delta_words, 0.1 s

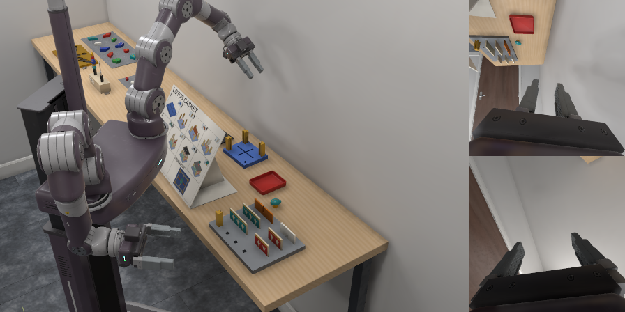R -173 962 1019, 99 7 -8, 9 -5 99, 94. L 54 882 1831, 55 64 -54, 81 -25 53, 34. Base. Camera 1238, -1 56 83, 100 2 0

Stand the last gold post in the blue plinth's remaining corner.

R tipaway 0 L right 2 up 43 near 36 tipnear 1 cw 1 tipright 4 B500500500
